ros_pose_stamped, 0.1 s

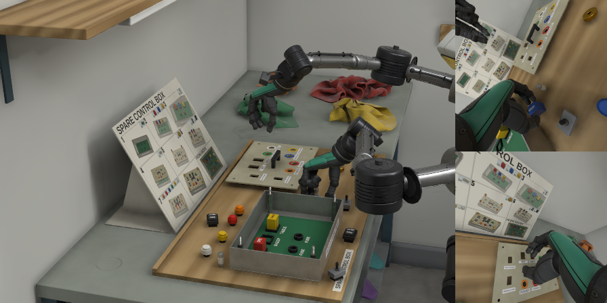R 661 -38 186, 0 -1 -100, 88 -48 1, 26, tips 15 26 124, 24 68 125, 6 67 125, -10 40 66, -21 39 60. L 489 71 46, 10 24 -97, -91 42 1, 31, tips 15 -24 124, 23 -70 126, 6 -70 125, -10 -40 66, -22 -39 60. Base. Camera 162 1782 898, 29 -88 -38, -95 -31 -2
right_pose: {position: {x: 0.6613, y: -0.0380, z: 0.1856}, orientation: {x: 0.859, y: 0.512, z: -0.001, w: 0.004}}
right_gripper: {position: 0.0263}
right_thumb: {thumb_x: 0.0149, thumb_y: 0.0262, thumb_z: 0.1241}
right_index: {index_x: 0.0242, index_y: 0.0678, index_z: 0.1255}
right_middle: {middle_x: 0.0062, middle_y: 0.0672, middle_z: 0.1249}
right_ring: {ring_x: -0.0097, ring_y: 0.0403, ring_z: 0.0657}
right_little: {little_x: -0.0214, little_y: 0.0390, little_z: 0.0597}
left_pose: {position: {x: 0.4890, y: 0.0705, z: 0.0462}, orientation: {x: -0.535, y: 0.835, z: 0.073, w: 0.106}}
left_gripper: {position: 0.0309}
left_thumb: {thumb_x: 0.0148, thumb_y: -0.0239, thumb_z: 0.1239}
left_index: {index_x: 0.0235, index_y: -0.0699, index_z: 0.1258}
left_middle: {middle_x: 0.0065, middle_y: -0.0698, middle_z: 0.1250}
left_ring: {ring_x: -0.0097, ring_y: -0.0401, ring_z: 0.0662}
left_little: {little_x: -0.0216, little_y: -0.0391, little_z: 0.0597}
base: {forward: 0.0000, left: 0.0000, turn_left: 0.000}

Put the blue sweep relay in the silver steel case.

right_gripper: {position: 0.0258}
right_thumb: {thumb_x: 0.0151, thumb_y: 0.0270, thumb_z: 0.1236}
right_index: {index_x: 0.0244, index_y: 0.0676, index_z: 0.1255}
right_middle: {middle_x: 0.0062, middle_y: 0.0671, middle_z: 0.1250}
right_ring: {ring_x: -0.0097, ring_y: 0.0404, ring_z: 0.0654}
right_little: {little_x: -0.0212, little_y: 0.0389, little_z: 0.0597}
left_pose: {position: {x: 0.4890, y: 0.0704, z: 0.0464}, orientation: {x: -0.535, y: 0.835, z: 0.073, w: 0.106}}
left_gripper: {position: 0.0253}
left_thumb: {thumb_x: 0.0148, thumb_y: -0.0269, thumb_z: 0.1239}
left_index: {index_x: 0.0235, index_y: -0.0644, index_z: 0.1248}
left_middle: {middle_x: 0.0065, middle_y: -0.0668, middle_z: 0.1250}
left_ring: {ring_x: -0.0097, ring_y: -0.0401, ring_z: 0.0665}
left_little: {little_x: -0.0215, little_y: -0.0391, little_z: 0.0599}
base: {forward: -0.0002, left: 0.0000, turn_left: 0.000}
